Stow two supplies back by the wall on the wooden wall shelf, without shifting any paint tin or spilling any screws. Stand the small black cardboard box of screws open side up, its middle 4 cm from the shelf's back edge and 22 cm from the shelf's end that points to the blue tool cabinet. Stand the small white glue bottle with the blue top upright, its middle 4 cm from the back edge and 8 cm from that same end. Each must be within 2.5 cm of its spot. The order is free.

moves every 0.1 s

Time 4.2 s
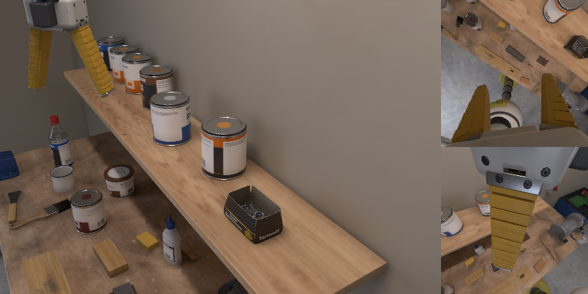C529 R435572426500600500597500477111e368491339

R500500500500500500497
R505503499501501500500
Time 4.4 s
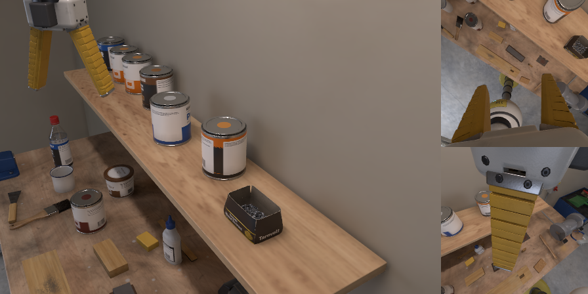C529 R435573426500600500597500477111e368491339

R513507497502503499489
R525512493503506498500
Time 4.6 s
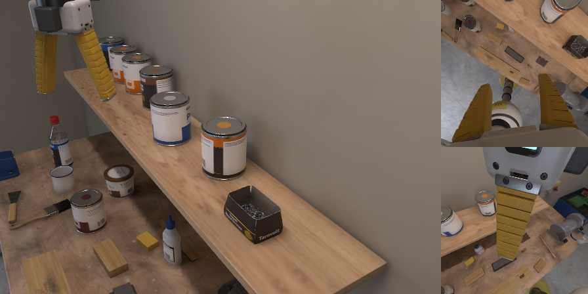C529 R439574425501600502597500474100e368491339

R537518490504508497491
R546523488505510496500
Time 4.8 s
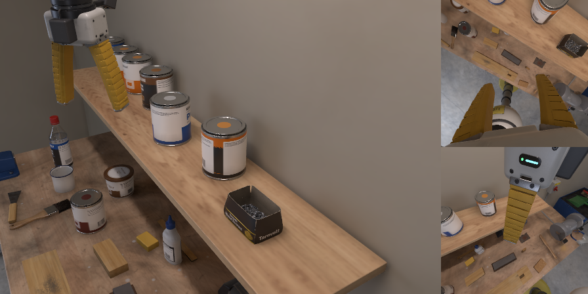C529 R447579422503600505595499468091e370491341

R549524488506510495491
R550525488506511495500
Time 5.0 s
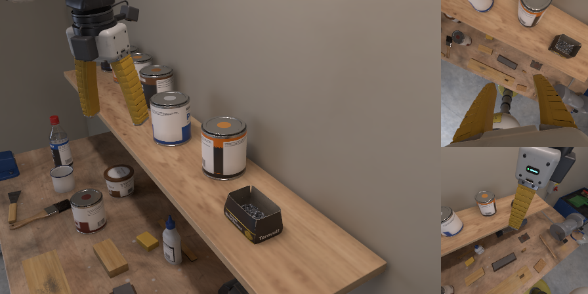C529 R457584420506599509592498461083e373491343

R550525487506511495490
R551525487506512495500
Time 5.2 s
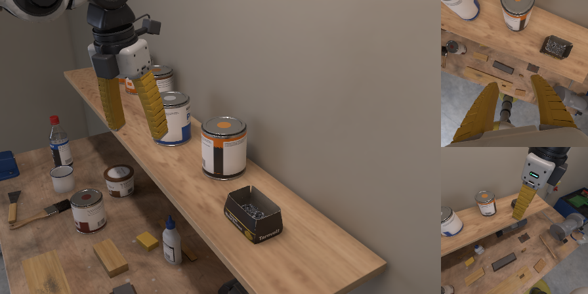C529 R468589417510599513589497454073e377492345

R552525487506512495491
R551525487506511495500
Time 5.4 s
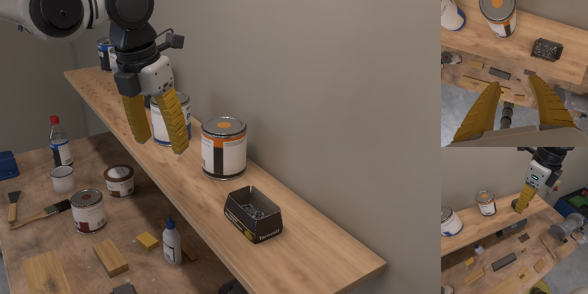C529 R478594414514598516584497446065e382493347

R551525486506511495491
R550525487506511495500
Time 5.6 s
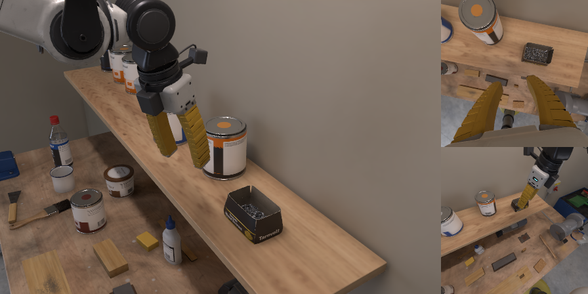C529 R489600412518596519580497440056e388494349

R551525487506512494490
R552525487506512494500
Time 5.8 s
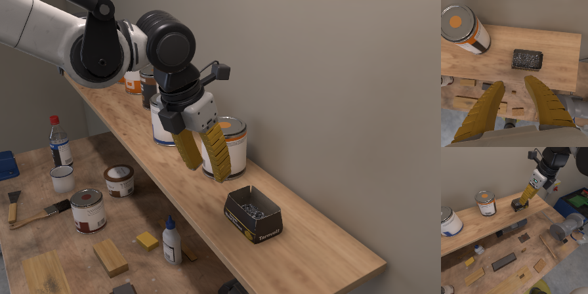C529 R499605409523595522574497433047e395497351

R550524487506511495492
R549524487506511496500
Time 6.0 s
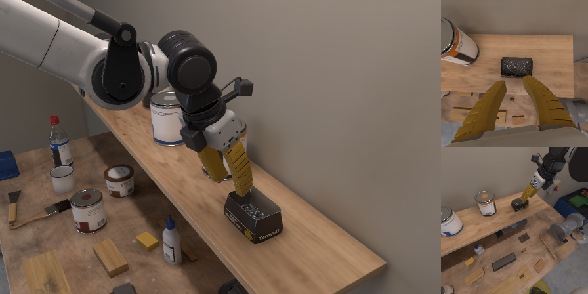C529 R510610406528593524569499427040e402500352

R546523488505511496496
R539519490504509496500
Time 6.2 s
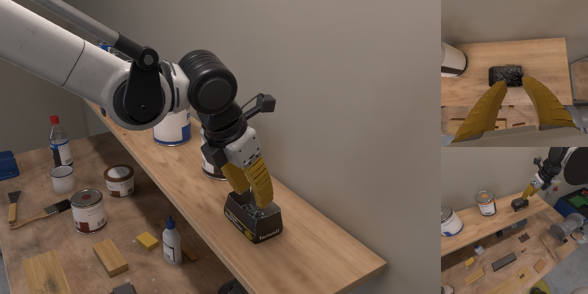C529 R519615404532591525563500422037e409503353

R528514493503506497500
R515508496502504497500
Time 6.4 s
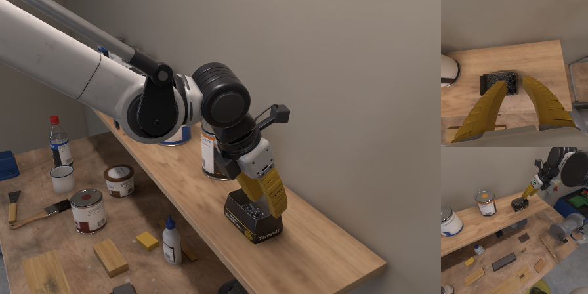C529 R524618402534590526560500420037e413506353

R505503498
hold
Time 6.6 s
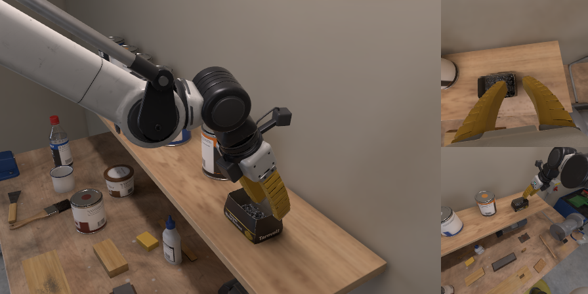C529 R525618402535590526559500420037e414506354

R500499500500500500500
hold
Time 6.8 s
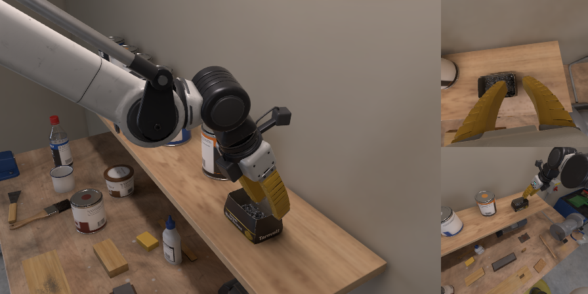C529 R525618402535590526559500420037e414506353

R500500500500500500497
R501504501
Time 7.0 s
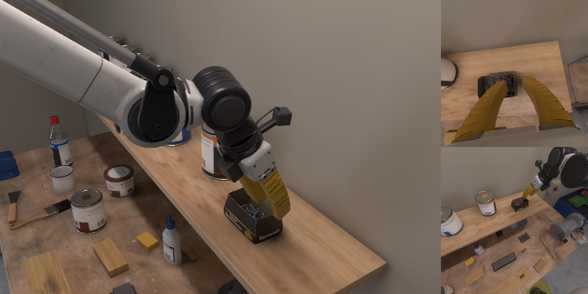C529 R525618402535590526559500420037e414506353

R501511501500500500496
R503517502
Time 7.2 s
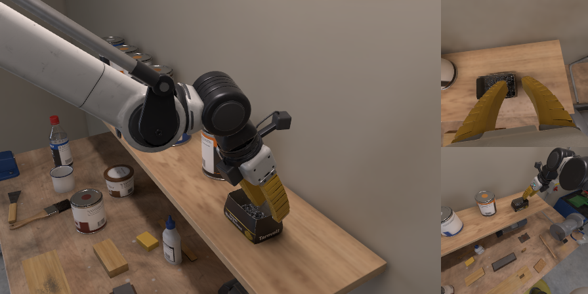C529 R525621402535590526559500420034e415507354

R504520502
R503520502
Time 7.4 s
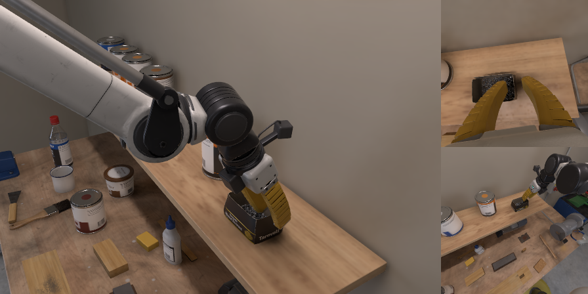C529 R526625403535590526559500420034e418509355

R502518501
R501512501
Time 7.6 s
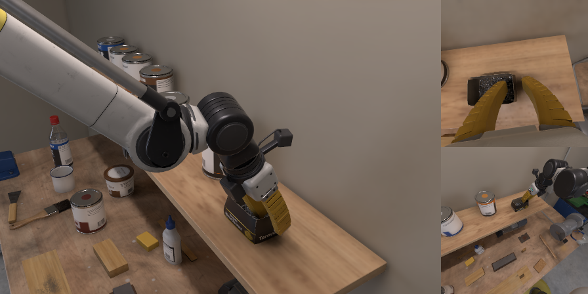C529 R526628403535590526559500420034e420511356

hold
hold
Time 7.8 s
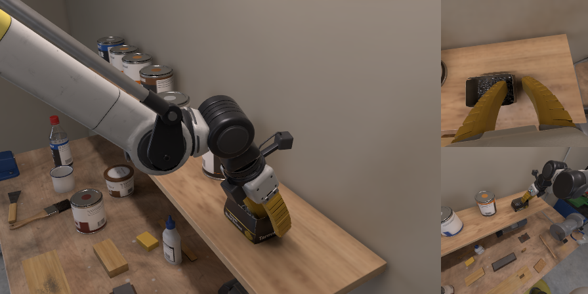C529 R527629403535590526559500420034e421512356

R500500500500500500466
R500500500
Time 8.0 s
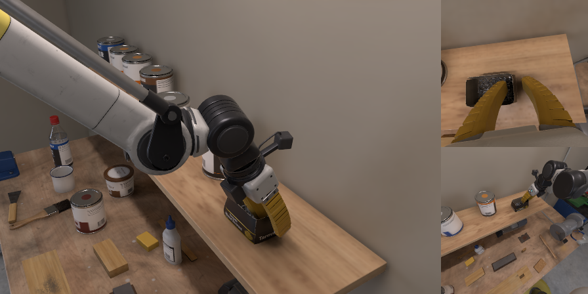C529 R527629403535590526559500420034e421512356

hold
hold
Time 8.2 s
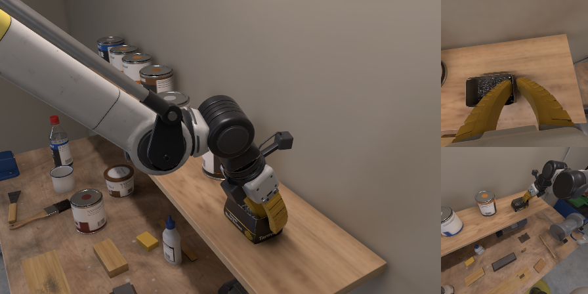C529 R527629403535590526559500420001e421512356

hold
hold
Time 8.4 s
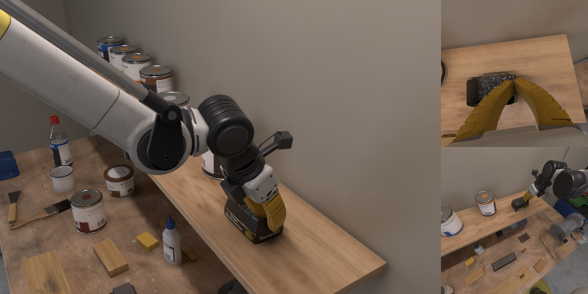C529 R527629403535590526559500420000e421512356

hold
hold
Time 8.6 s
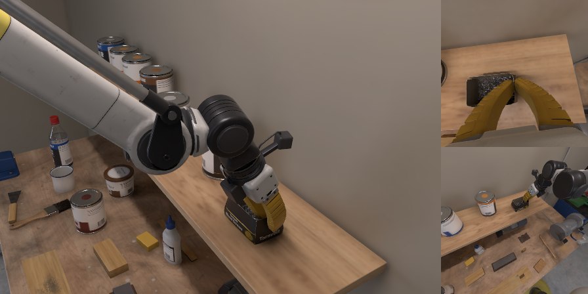C529 R527629403535590526559500420000e421512356

hold
R505500503
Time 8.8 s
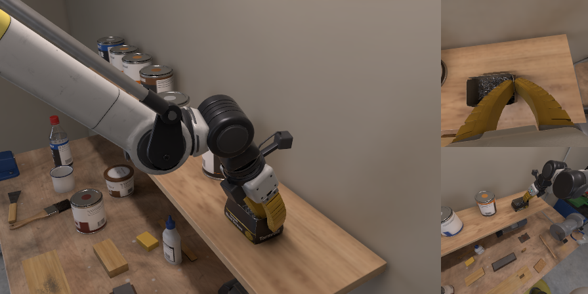C529 R527629403535590526559500420000e421512356

R510500507
R517500512
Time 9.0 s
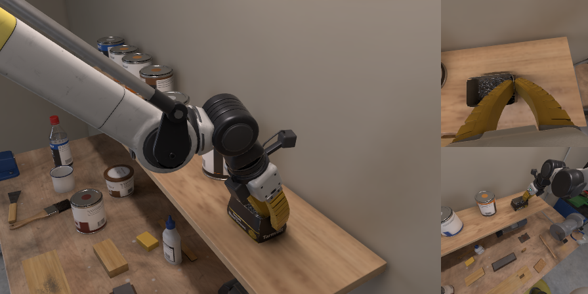C529 R529629405535590526560500420000e422513357

R522500516
R526500519
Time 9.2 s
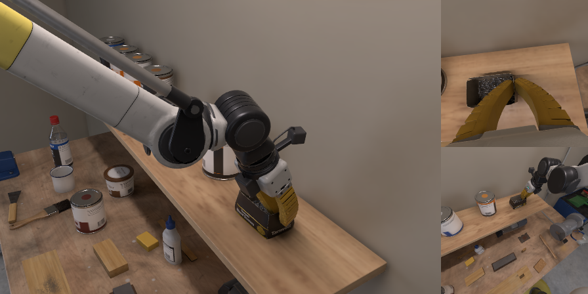C529 R534629408535590526560500420001e424515358

R528500520
R527500519501501500500
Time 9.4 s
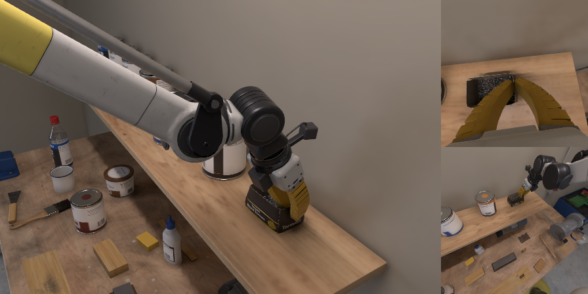C529 R540629412535590526560500420001e428519360

R523500517
R517500512
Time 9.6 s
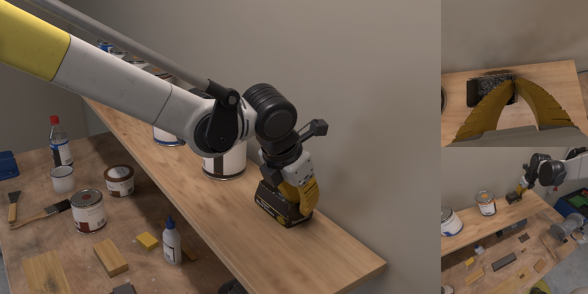C529 R544629415535590526559500419001e431523362

R512500508501500499520
R507500504
